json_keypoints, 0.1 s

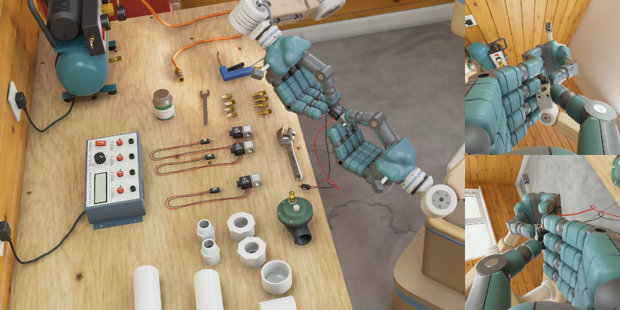R 553 -260 1213, 4 81 -59, 5 -59 -81, 2, tips 0 -15 179, 43 13 183, 14 13 183, -14 13 183, -43 13 183. L 564 -193 1170, -3 -91 42, -24 42 88, 12, tips 0 24 179, 43 -14 183, 14 -14 183, -14 -14 183, -43 -14 183. Camera 1690 513 2359, -52 -51 -69, -61 78 -11
{"right": {"points": [548.1, -357.0, 1283.9, 552.2, -253.6, 1222.2, 553.2, -266.6, 1204.4], "thumb": [0.0, -15.1, 179.4], "index": [42.7, 12.7, 182.7], "middle": [14.2, 12.7, 182.7], "ring": [-14.2, 12.7, 182.7], "little": [-42.7, 12.7, 182.7]}, "left": {"points": [567.9, -84.0, 1119.4, 559.9, -185.9, 1184.2, 567.6, -199.3, 1156.3], "thumb": [0.0, 23.8, 179.0], "index": [42.7, -13.9, 182.7], "middle": [14.2, -13.8, 182.7], "ring": [-14.2, -14.0, 182.8], "little": [-42.7, -13.8, 182.7]}}

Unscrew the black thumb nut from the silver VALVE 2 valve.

{"right": {"points": [540.0, -357.6, 1281.1, 546.1, -254.2, 1219.6, 555.9, -265.3, 1205.4], "thumb": [0.0, -13.5, 179.0], "index": [42.7, 12.4, 182.3], "middle": [14.2, 12.3, 182.3], "ring": [-14.2, 12.3, 182.5], "little": [-42.7, 12.3, 182.3]}, "left": {"points": [568.3, -84.8, 1120.1, 561.9, -189.0, 1180.1, 566.8, -197.5, 1162.6], "thumb": [0.0, -8.1, 164.6], "index": [42.7, 1.2, 176.7], "middle": [14.2, 3.7, 174.2], "ring": [-14.2, 4.6, 173.3], "little": [-42.7, 1.2, 176.7]}}
